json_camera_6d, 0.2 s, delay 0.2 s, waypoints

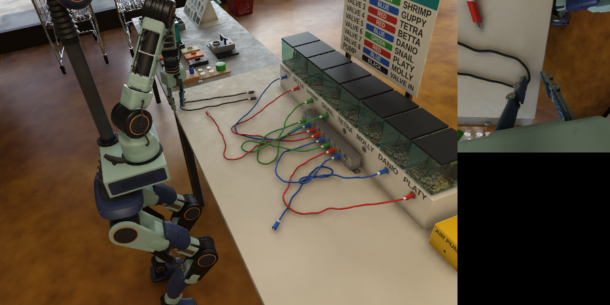R -236 -225 1740, 3 72 69, -76 47 -45, 37. Base. Camera 929, -10 -77 -63
{"arm": {"position": [-0.236, -0.225, 1.740], "rotation": [0.647, 0.514, -0.563, -0.762, 0.466, -0.450], "gripper": 0.037}, "base": [0.000, 0.000, 0.000]}

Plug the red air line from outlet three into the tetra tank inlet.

{"arm": {"position": [-0.241, -0.262, 1.710], "rotation": [0.641, 0.520, -0.564, -0.766, 0.468, -0.440], "gripper": 0.038}, "base": [0.000, -0.001, 0.000]}
